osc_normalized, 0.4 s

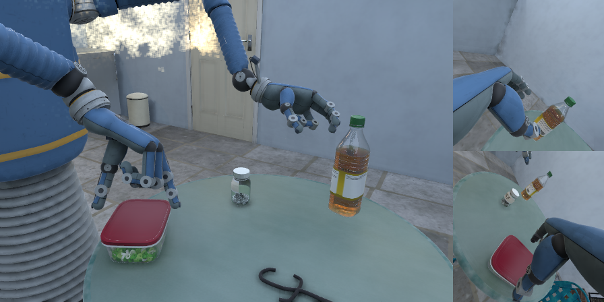R 614 -47 833, 20 -28 -94, 85 53 2, 107, tips 26 -15 197, 27 165 198, 11 70 119, -19 64 106. L 856 482 924, 69 -56 -45, -63 -77 0, 99, tips 27 -12 198, 42 -137 200, 11 -138 200, -19 -64 106. Camera 1162 -535 1233, -49 79 -36, 85 53 1

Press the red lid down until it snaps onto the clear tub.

[-0.047, 0.079, 0.503, 0.000, 0.000, 0.000, -0.39, 0.000, 0.000, 0.000, 0.000, 0.000, 0.000, 0.000, 0.000, 0.000, 0.000, 0.000, 0.000, 0.000, 0.000, 0.000, 0.000, 0.000, 0.000, -0.29, 0.000, 0.000, 0.000, 0.000, 0.000, 0.000, 0.000, 0.000, 0.000, 0.000, 0.000, 0.000]
